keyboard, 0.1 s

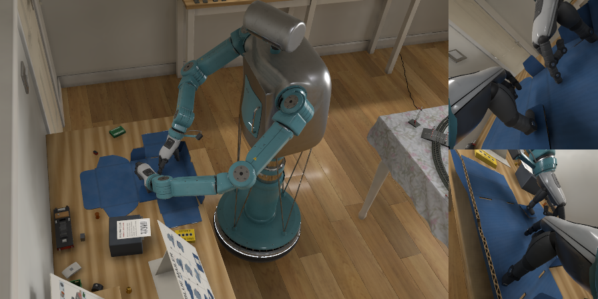R -132 1440 1304, -3 100 0, -61 -2 -79, 71, tips 15 -13 123, 15 102 124, 6 43 74. L -227 1422 1210, -31 91 29, 54 42 -73, 36, tips 16 -11 110, 16 -80 110, 6 -43 74. Base. Camera 1453, 5 71 70, 100 -7 0

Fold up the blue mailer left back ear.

R> x15 L> x2 thumb 2 -1 0
